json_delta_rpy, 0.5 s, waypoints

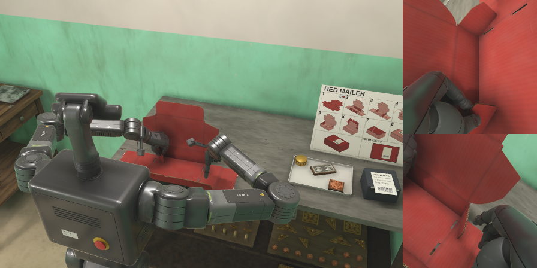R 465 -172 950, -4 21 -98, 98 22 1, 72, tips 15 -12 123, 15 106 124, 7 44 74, -10 40 66, -22 39 60. L 545 73 889, 28 16 -95, -53 84 -2, 0, tips 17 -40 124, 17 -51 125, 6 -45 62, -10 -43 56, -22 -42 50. Base. Camera -594 -537 1944, 75 28 -60, 33 -94 -3

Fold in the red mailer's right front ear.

{"right": {"position": {"x": -11.2, "y": -13.4, "z": -3.1}, "rotation": {"roll": -0.1, "pitch": 0.0, "yaw": -9.6}, "thumb": {"thumb_x": 0.0, "thumb_y": -0.3, "thumb_z": 0.1}, "index": {"index_x": 0.0, "index_y": 0.2, "index_z": 0.1}, "middle": {"middle_x": 0.0, "middle_y": 0.0, "middle_z": 0.1}, "ring": {"ring_x": 0.0, "ring_y": -0.7, "ring_z": -0.9}, "little": {"little_x": 0.1, "little_y": 0.0, "little_z": 0.1}}, "left": {"position": {"x": -2.2, "y": -1.1, "z": -10.7}, "rotation": {"roll": 0.2, "pitch": 1.2, "yaw": -0.3}, "thumb": {"thumb_x": 3.2, "thumb_y": -37.4, "thumb_z": -21.7}, "index": {"index_x": 8.0, "index_y": 37.1, "index_z": -24.0}, "middle": {"middle_x": 0.0, "middle_y": 0.0, "middle_z": -0.1}, "ring": {"ring_x": -0.2, "ring_y": -0.2, "ring_z": -0.1}, "little": {"little_x": -0.1, "little_y": -0.2, "little_z": 0.8}}, "base": {"forward": 0.0, "left": -0.2, "turn_left": 0.0}}
